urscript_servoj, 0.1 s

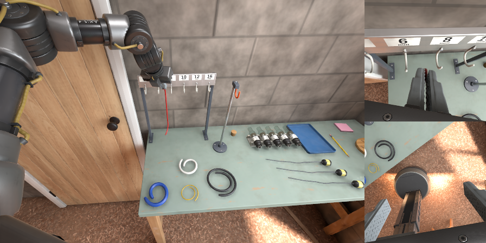R joints 157 -5 142 76 84 72 -131, 486 -313 1501, 0 0 -100, 0 -100 0, 110. L joints 117 33 -117 89 -62 -7 -29, 702 294 1249, 57 5 -82, 9 -100 1, 5. Torso joints 889. Base. Head 18 41. Camera 130 25 1592, 72 23 -66, 30 -95 0
servoj([2.7348, -0.0953, 2.4776, 1.3299, 1.4672, 1.2511, -2.2798]) # right
rq_move(0) # right
servoj([2.0497, 0.5683, -2.0382, 1.5504, -1.0738, -0.1237, -0.5051]) # left
rq_move(244) # left
set_torso([0.889])
set_base([0.000, 0.000, 0.0000])
set_head([0.3076, 0.7209])

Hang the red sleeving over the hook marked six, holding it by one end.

servoj([2.7373, -0.0983, 2.4748, 1.3339, 1.4683, 1.2496, -2.2814]) # right
servoj([2.0398, 0.5962, -2.0529, 1.4818, -1.0497, -0.0993, -0.5964]) # left
rq_move(241) # left
set_base([0.000, 0.000, 0.0001])
